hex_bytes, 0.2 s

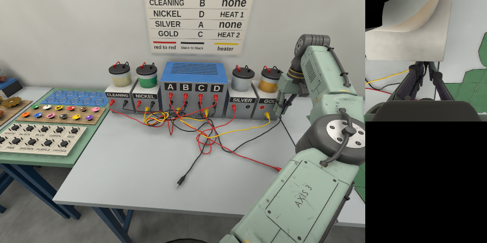R 396 417 542, 0 100 0, 100 0 -5, 11. Base. Camera 1302, 0 66 75, 100 0 0

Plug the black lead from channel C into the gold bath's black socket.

8168017FF800800800FFB800800800
